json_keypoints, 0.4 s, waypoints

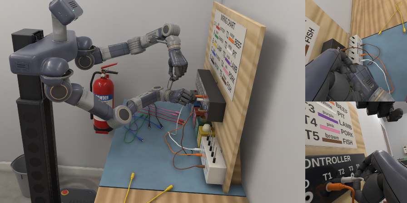R 676 -23 241, 91 -32 -24, -8 -74 67, 0, tips 15 37 105, 19 54 108, 6 45 62, -10 43 56, -22 41 51. L 557 18 329, -1 3 -100, -40 92 4, 10, tips 17 -29 106, 18 -65 108, 6 -43 74, -10 -40 66, -22 -39 60. Base. Camera 469 -1267 786, 0 91 -41, 100 3 7
{"right": {"points": [566.1, 15.9, 270.4, 676.6, -15.5, 234.5, 675.0, -30.2, 248.0], "thumb": [15.3, 37.4, 104.9], "index": [18.8, 53.5, 108.2], "middle": [6.3, 45.5, 62.4], "ring": [-10.2, 42.9, 56.0], "little": [-21.9, 41.4, 51.2]}, "left": {"points": [558.3, 13.7, 448.9, 550.7, 31.4, 329.5, 562.5, 4.3, 328.4], "thumb": [17.1, -29.4, 106.0], "index": [18.0, -64.6, 107.7], "middle": [6.5, -43.4, 74.0], "ring": [-9.9, -40.1, 66.0], "little": [-21.6, -38.9, 59.7]}, "base": [0.0, 0.0, 0.000]}

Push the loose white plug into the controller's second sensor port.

{"right": {"points": [567.7, 13.5, 269.6, 678.2, -15.5, 230.6, 676.1, -35.4, 248.9], "thumb": [17.6, 29.2, 107.2], "index": [17.8, 64.3, 108.2], "middle": [6.3, 43.9, 73.0], "ring": [-10.1, 40.3, 62.7], "little": [-21.0, 39.4, 55.7]}, "left": {"points": [524.6, 26.5, 464.0, 531.5, 9.3, 344.5, 538.3, -18.4, 352.5], "thumb": [17.2, -29.5, 106.0], "index": [18.4, -64.8, 107.9], "middle": [6.1, -43.4, 73.7], "ring": [-9.9, -40.0, 65.9], "little": [-21.4, -38.9, 59.7]}, "base": [0.7, 0.1, 0.001]}
